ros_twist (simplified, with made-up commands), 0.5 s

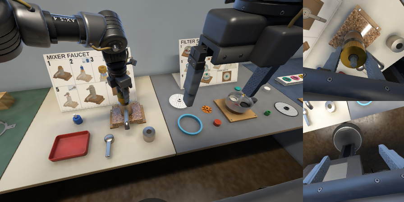R 268 -169 392, 0 0 -100, 0 -100 0, 110. L 563 26 152, 0 0 -100, -88 -47 0, 51. Base. Camera 130 -16 541, 69 -14 -71, -20 -98 0

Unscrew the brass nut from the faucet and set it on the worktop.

right_twist: {linear: {x: 0.000, y: 0.000, z: 0.000}, angular: {x: 0.00, y: 0.00, z: 0.00}}
right_gripper: {position: 0.110}
left_twist: {linear: {x: -0.001, y: 0.000, z: 0.000}, angular: {x: -0.01, y: -0.02, z: 2.09}}
left_gripper: {position: 0.040}
cmd_vel: {linear: {x: 0.000, y: 0.000}, angular: {z: 0.000}}
